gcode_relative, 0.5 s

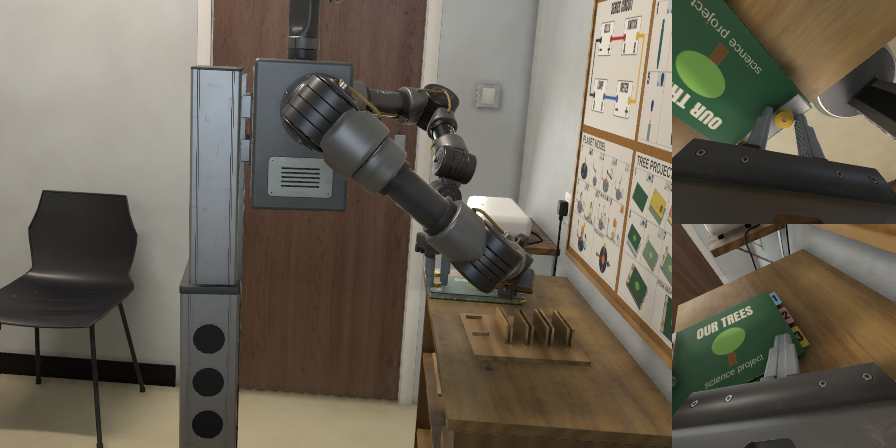R 578 152 32, 41 75 -52, 88 -48 0, 0. L 406 207 35, 0 0 -100, -90 -43 0, 32. Base. Camera -36 -1546 544, 11 97 -21, 99 -10 5

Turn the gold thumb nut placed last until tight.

T2 G91 G1 X0.3 Y0.4 Z0.8 A0.0 B0.0 C0.0 S14.2
